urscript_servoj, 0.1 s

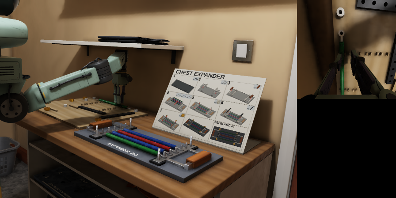R joints 22 109 -92 59 -72 98 130, 854 95 58, -1 0 -100, -100 4 1, 24. Torso joints 557. Base. Camera -177 -998 354, 75 64 -19, 66 -75 5
servoj([0.3845, 1.9109, -1.6133, 1.0285, -1.2539, 1.7154, 2.2656])
rq_move(203)
set_torso([0.557])
set_base([0.000, 0.000, 0.0000])

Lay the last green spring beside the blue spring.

servoj([0.2939, 1.9002, -1.6348, 0.9270, -1.2723, 1.7141, 2.2570])
